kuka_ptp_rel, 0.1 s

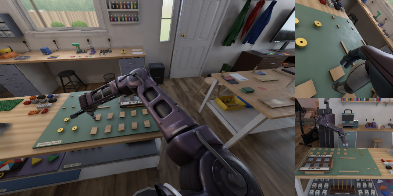R joints 98 18 -120 78 63 -50 78, 628 -40 86, 0 -1 -100, 100 1 0, 41, tips 12 12 104, 20 66 105, 5 66 105, -9 34 55, -18 33 50. Torso joints 633. Base. Camera 117 -55 563, 59 -48 -65, -63 -77 0

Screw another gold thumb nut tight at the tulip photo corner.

PTP_REL {A1 -1.02, A2 -3.17, A3 0.36, A4 -4.83, A5 4.31, A6 3.08, A7 -8.02}
SET_torso({t1 0.9})
